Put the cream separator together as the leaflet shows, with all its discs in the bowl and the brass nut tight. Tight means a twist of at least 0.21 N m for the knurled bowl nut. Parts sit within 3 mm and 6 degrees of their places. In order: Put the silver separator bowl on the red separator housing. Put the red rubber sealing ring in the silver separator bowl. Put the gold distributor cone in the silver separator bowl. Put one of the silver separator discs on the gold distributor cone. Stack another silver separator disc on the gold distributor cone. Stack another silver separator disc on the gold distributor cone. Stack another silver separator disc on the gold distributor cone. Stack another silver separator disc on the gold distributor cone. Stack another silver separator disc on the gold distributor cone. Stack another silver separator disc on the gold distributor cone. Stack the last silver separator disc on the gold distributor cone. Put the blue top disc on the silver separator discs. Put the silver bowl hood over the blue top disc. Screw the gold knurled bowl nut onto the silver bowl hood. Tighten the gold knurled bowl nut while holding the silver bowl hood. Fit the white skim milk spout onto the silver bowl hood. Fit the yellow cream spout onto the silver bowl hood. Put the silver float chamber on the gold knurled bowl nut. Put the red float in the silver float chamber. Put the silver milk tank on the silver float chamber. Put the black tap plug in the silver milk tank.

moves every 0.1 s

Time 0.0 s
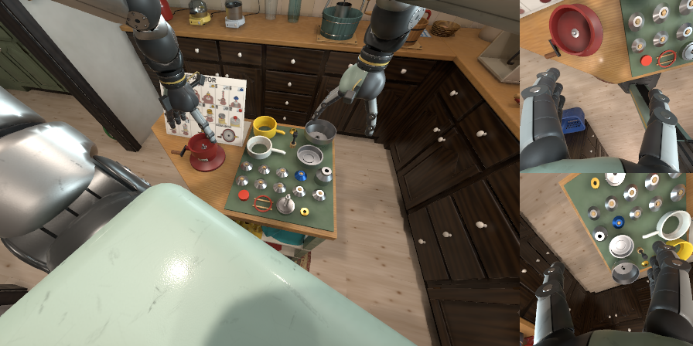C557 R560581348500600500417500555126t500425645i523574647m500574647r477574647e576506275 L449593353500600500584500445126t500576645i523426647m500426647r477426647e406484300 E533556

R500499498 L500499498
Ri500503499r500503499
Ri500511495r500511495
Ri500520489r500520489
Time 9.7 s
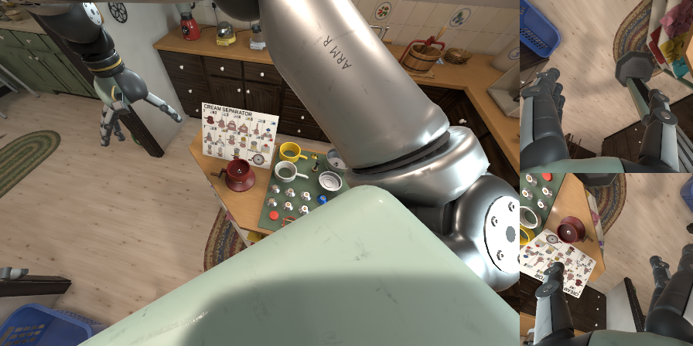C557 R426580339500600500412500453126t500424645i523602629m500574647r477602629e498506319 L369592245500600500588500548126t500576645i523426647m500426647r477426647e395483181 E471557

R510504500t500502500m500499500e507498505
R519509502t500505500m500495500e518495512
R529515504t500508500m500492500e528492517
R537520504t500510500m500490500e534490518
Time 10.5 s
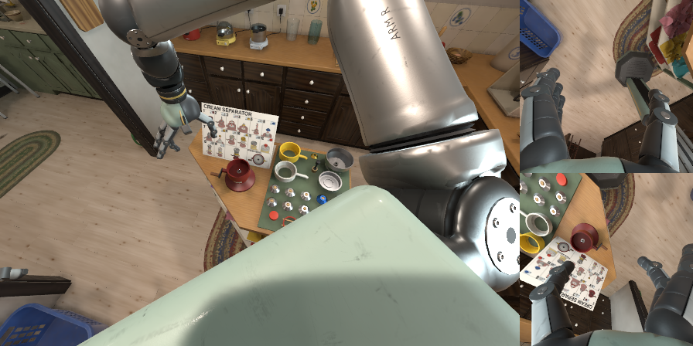C557 R454598342500600500412500453095t500441645i523602629m500554647r477602629e524504334 L369592245500600500588500547126t500576645i523426647m500426647r477426647e395483181 E471557

R545528499t500506500m500489500
R545528498t500507500m500489500
R546528497t500508500m500489500
R547528495t500509500m500489500
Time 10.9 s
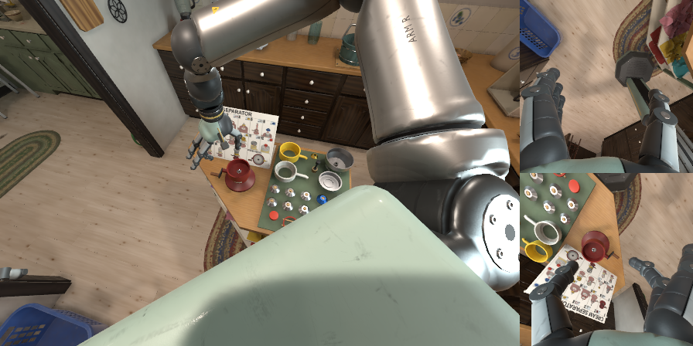C557 R473611341500600500412500453074t500449645i523602629m500540646r477602629e541510341 L369592245500600500588500547126t500576645i523426647m500426647r477426647e395484181 E471557

R546528494t500509499m500489500
R545528493t500509499m500488500
R545529492t500509500m500495500
R543528490t500509500m500495500
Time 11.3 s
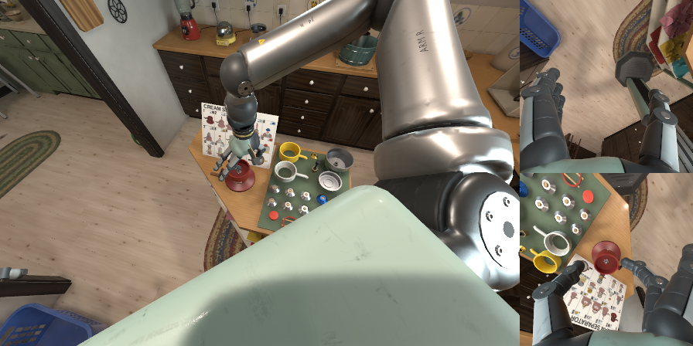C557 R492623338500600500412500453054t500458645i523602629m500530647r477602629e556517345 L369592245500600500588500547126t500576645i523426647m500426647r477426647e395484181 E471557

R544529489t500510500m500496500
R544529488t500511500
R543529486t500502500m500496499e537528501
R542528484t500509498i500497503m500484495r500497503e539532499
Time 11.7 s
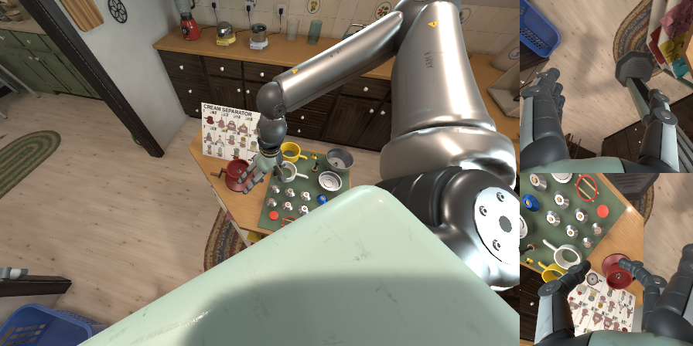C557 R510637332500600500412500453040t500467645i523602629m500525646r477602629e572528346 L369592245500600500588500548126t500576645i523426647m500426647r477426647e395484181 E471557

R542528484t500502500i500501500m500501500r500501500e539534495
R542529483t500504500e540535490
R541529481500500500500t500502501e540534486
R540528479m500503501e541533482
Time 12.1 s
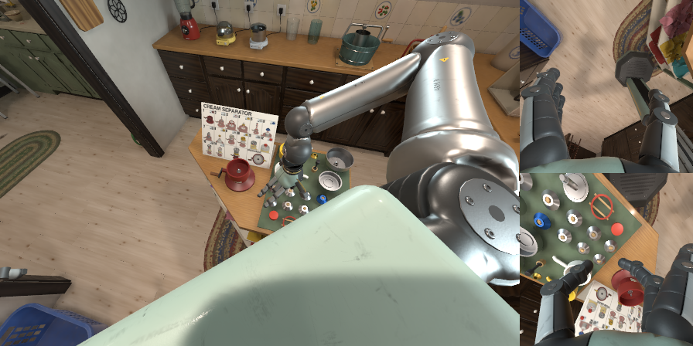C557 R528649325500600500412500453037t500471645i523601630m500526646r477601630e589543341 L369592245500600500588500547126t500576645i523426647m500426647r477426647e395484181 E471557

R540528478e540528478
R539529477e540527474
R538528477e540524469
R537527476e538517467
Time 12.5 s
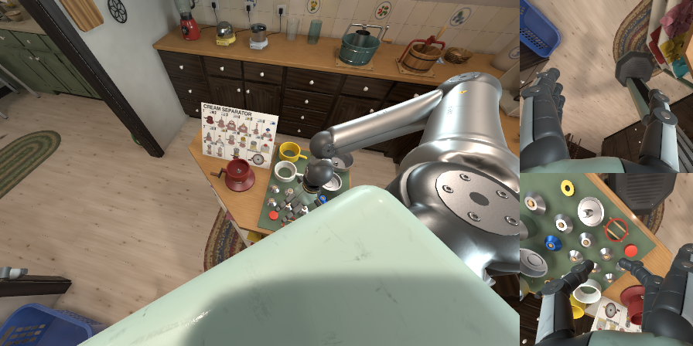C557 R545662315500600500412500453037t500472645i523601630m500526647r477601630e607555330 L369592245500600500588500548126t500576645i523426647m500426647r477426647e394484181 E471557

R536526475
R533524476
R525518481
R517512487
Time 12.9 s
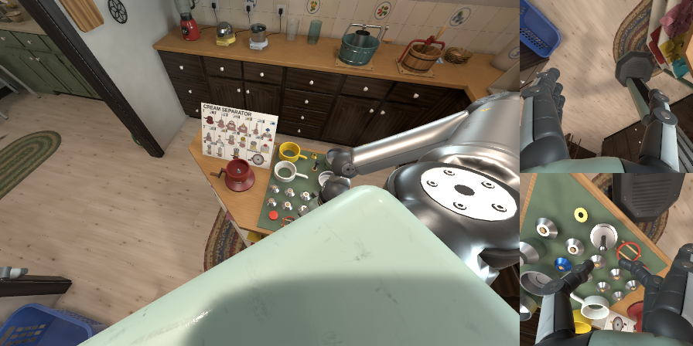C557 R557671306501600500412501453037t500472645i523601631m500526647r477601631e618557317 L369592245500600500588500548126t500576645i523426647m500426647r477426647e394484182 E471557

R509506493
hold
hold
hold
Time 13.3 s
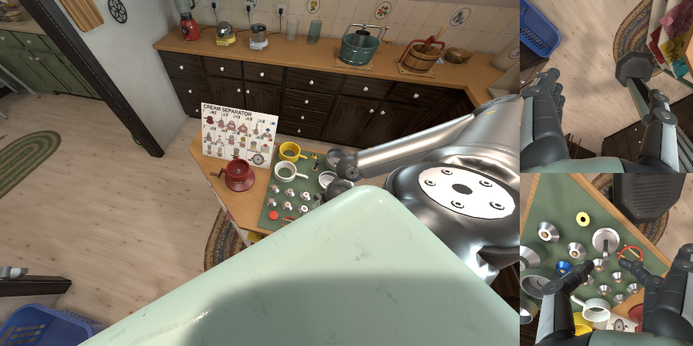C557 R559672305500600500412500453037t500472645i523601631m500526647r477601631e620556315 L369592245500600500588500548126t500576645i523426647m500426647r477426647e394484181 E471557

hold
R500500499
R500505500
R500513501
R500519500e496509506
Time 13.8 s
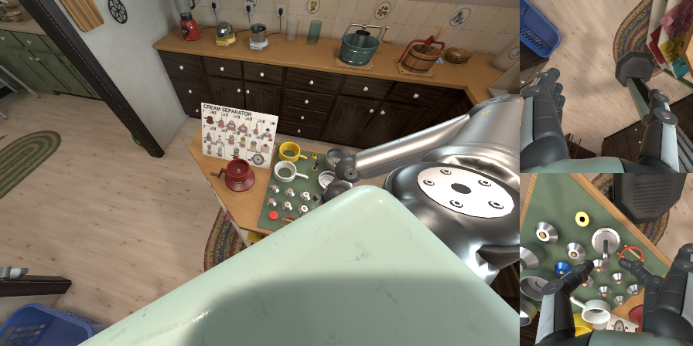C557 R559675306500600500412500453037t500472645i523601631m500526647r477601631e619558317 L369592245500600500588500547126t500576645i523426647m500426647r477426647e394484182 E471557

R500523500
R501525499
R500525500500500501500
R500523499
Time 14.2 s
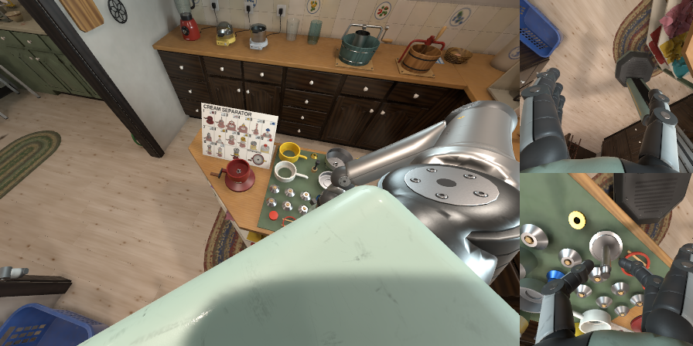C557 R559686306500600500412500453037t500472645i523601631m500526647r477601631e615563320 L369592245500600500588500548126t500576645i523426647m500426647r477426647e394484181 E471557

R500520499
R501514499
hold
hold
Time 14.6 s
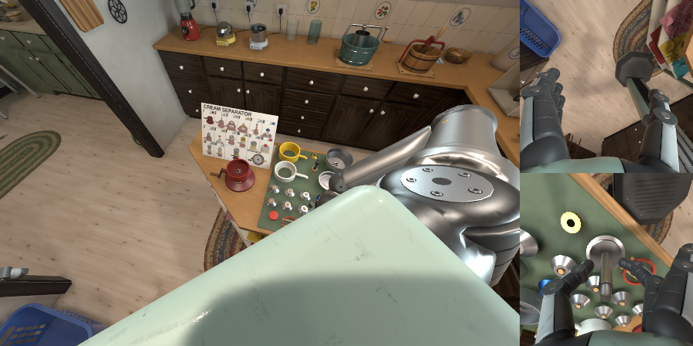C557 R559693306500600500412500453037t500472645i523601631m500526647r477601631e613567321 L369592245500600500588500547126t500576645i523426647m500426647r477426647e394484181 E471557

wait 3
R500499499
hold
hold
Rt500502500m500498500
Rt500505500m500495500
Rt500505500
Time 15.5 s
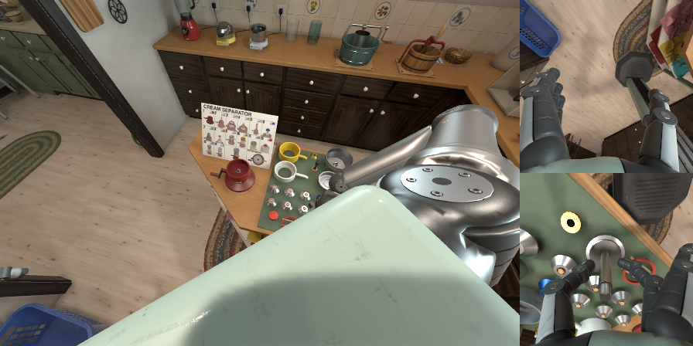C557 R559692306500600500412500453031t500475645i523601631m500523647r477601631e613567321 L369592245500600500588500548126t500576645i523426647m500426647r477426647e394484181 E471557

Rt500505500m500495500
Rt500505500m500495500
Rt500505500m500495500
Rt500505500m500495500
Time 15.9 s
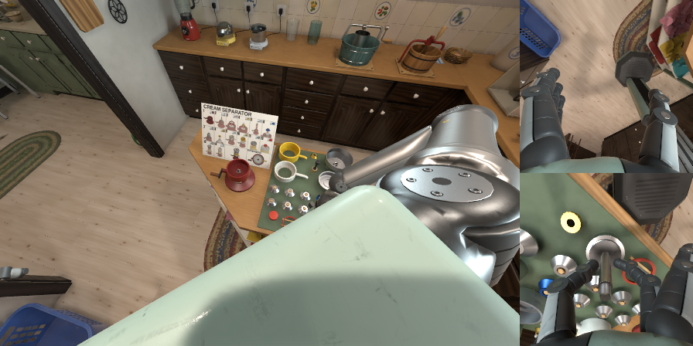C557 R559692306500600500412500453020t500480645i523601631m500518647r477601631e613567321 L369592245500600500588500548126t500576645i523426647m500426647r477426647e394484181 E471557

Rt500505500m500495500
Rt500505500m500495500
Rt500501500m500495500
Rt500499500m500498500
Rt500508497i500500499m500489495r500500499
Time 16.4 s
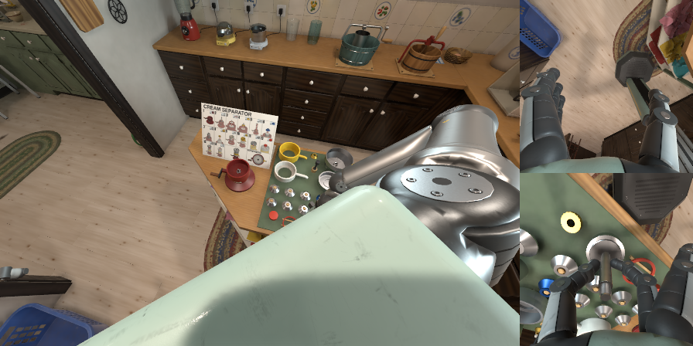C557 R559692306500600500412500453014t500482645i523601631m500513647r477601631e613567321 L369592245500600500588500548126t500576645i523426647m500426647r477426647e394484181 E471557

Rt500517493i500497502m500478489r500497502
Rt500523489i500494505m500471483r500494505
Rt500521490i500494504r500494504
Ri500496503m500471483r500496503
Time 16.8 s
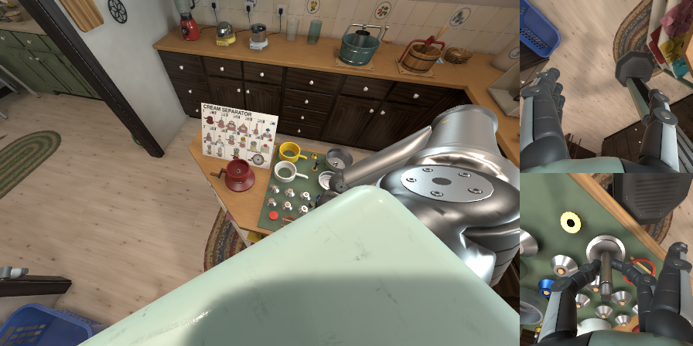C557 R559693306500600500412500453009t500485644i523591638m500512646r477591638e613567321 L369592245500600500588500548126t500576645i523426647m500426647r477426647e394484181 E471557

Ri500497502m500471484r500497502
hold
hold
R502497498
R503495498
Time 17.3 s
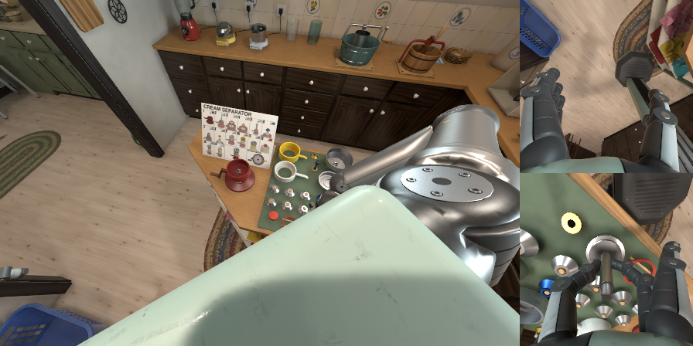C557 R559692305500600500412500453009t500485644i523587641m500512646r477587641e613566321 L369592245500600500588500547126t500576645i523426647m500426647r477426647e394484181 E471557

R505492498i500502499r500502499
R506488498
R504482498
R499478501
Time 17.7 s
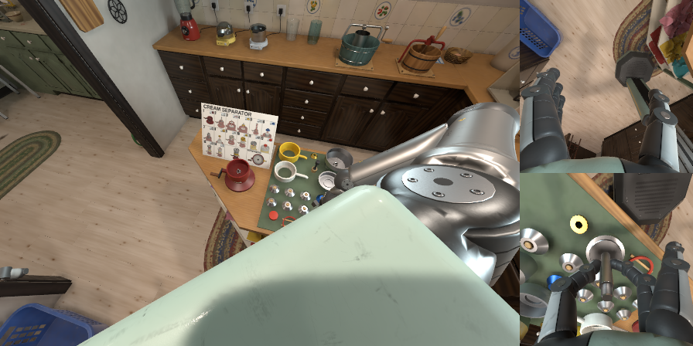C557 R561686305500600500412500453009t500485644i523589640m500512646r477589640e617563318 L369592245500600500588500547126t500576645i523426647m500426647r477426647e394484181 E471557

R490476508
R479476516
R469480524
R462485530e468505532
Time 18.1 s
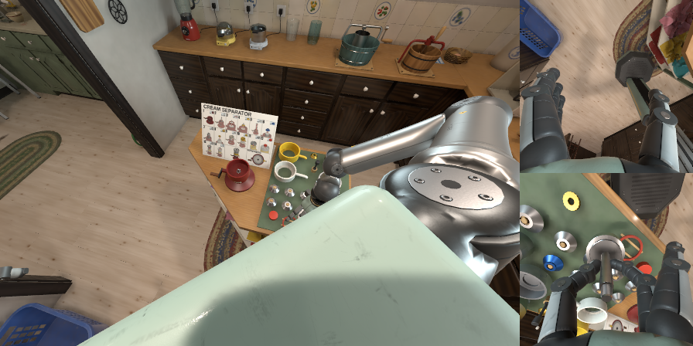C557 R550677314499600500412499453009t500485644i523589640m500512646r477589640e614562322 L368592245500600500588500548126t500576645i523426647m500426647r477426647e394484182 E471557

R460487532
R459487532
R460487531
R459487531
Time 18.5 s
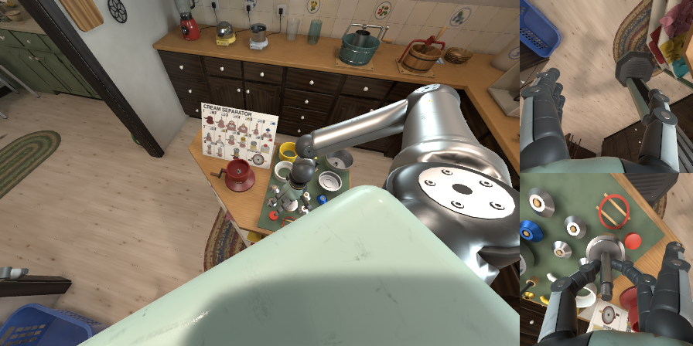C557 R533672328500600500412499453009t500485644i523589640m500512646r477589640e599563334 L369592245500600500588500547126t500576645i523426647m500426647r477426647e394484181 E471557

R460488530
R459487532e459497521
R460487532501500499500e460493520
R460487532
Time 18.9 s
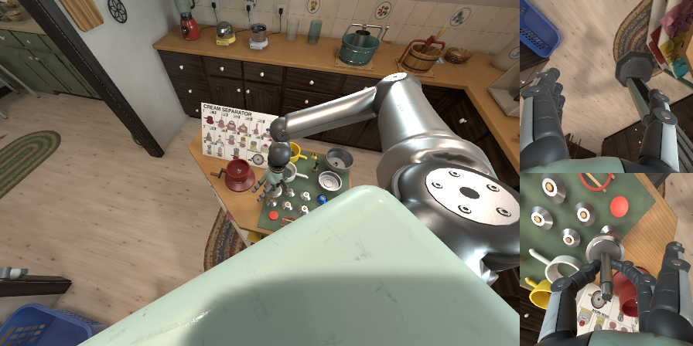C557 R515667342500600500412500453009t500485644i523589640m500512646r477589640e582562343 L369592245500600500588500548126t500576645i523426647m500426647r477426647e394483181 E471557

R459487531
R460487531
R460489531
R460491532
